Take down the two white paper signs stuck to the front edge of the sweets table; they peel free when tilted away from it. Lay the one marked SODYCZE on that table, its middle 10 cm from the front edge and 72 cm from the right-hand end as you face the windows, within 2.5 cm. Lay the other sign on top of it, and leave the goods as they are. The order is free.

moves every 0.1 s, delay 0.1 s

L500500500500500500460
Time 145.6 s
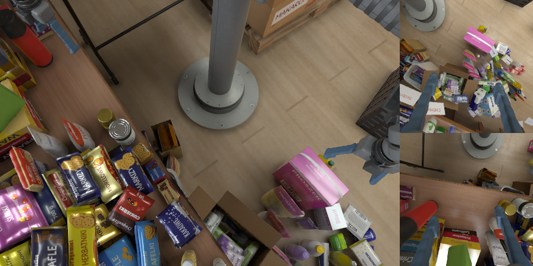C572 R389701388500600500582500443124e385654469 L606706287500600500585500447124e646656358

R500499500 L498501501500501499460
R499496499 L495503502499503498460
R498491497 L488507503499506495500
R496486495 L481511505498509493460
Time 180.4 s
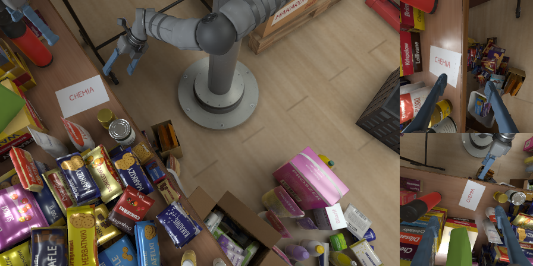C572 R383680381500600500582500443124e388641461 L423752390445580474572561534112e511654359

L507498504
hold
hold
hold
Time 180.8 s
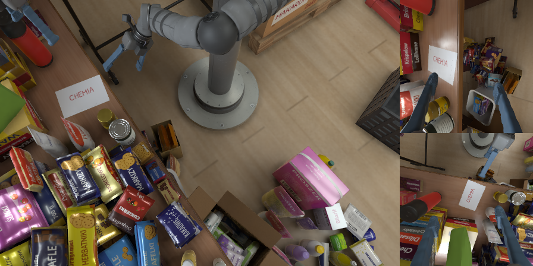C572 R383680381500600500582500443124e388641461 L426751391446580474572560534124e511653359

hold
hold
hold
hold
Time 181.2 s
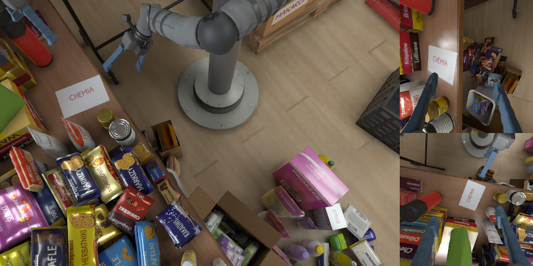C572 R383680381500600500582500443124e388641461 L426751391446580474572560534124e511653359

hold
hold
hold
hold
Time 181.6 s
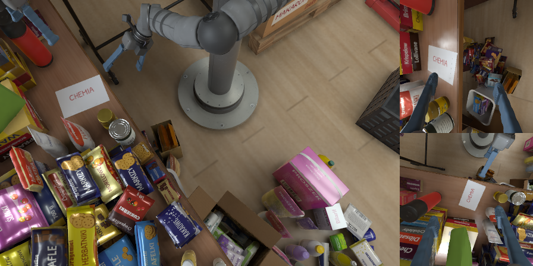C572 R383680381500600500582500443124e388641461 L426751391446580474572560534124e511653359

done
